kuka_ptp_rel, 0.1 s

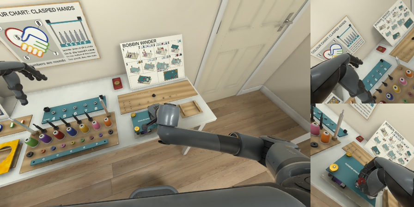R joints 27 42 -64 126 9 -77 65, 456 -27 85, 0 0 -100, 97 26 0, 13, tips 9 33 122, 25 62 125, 6 64 124, -13 41 57. L joints 3 58 22 130 59 -96 24, 481 401 323, 0 1 -100, -100 -1 0, 96, tips 17 13 122, 29 -106 123, 6 -107 125, -18 -107 121. Torso joints 703. Base. Head -5 52. Camera 126 -5 645, 61 -5 -79, -9 -100 0

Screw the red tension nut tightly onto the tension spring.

R: PTP_REL {A1 -0.36, A2 -1.98, A3 -0.09, A4 -0.68, A5 -2.07, A6 -3.35, A7 3.03}
R: GRIP(0.4)
R: SET_thumb({thumb_x 0.4, thumb_y 0.0, thumb_z -1.0})
L: PTP_REL {A1 -0.03, A2 -0.02, A3 0.06, A4 -0.02, A5 0.02, A6 0.01, A7 -0.05}
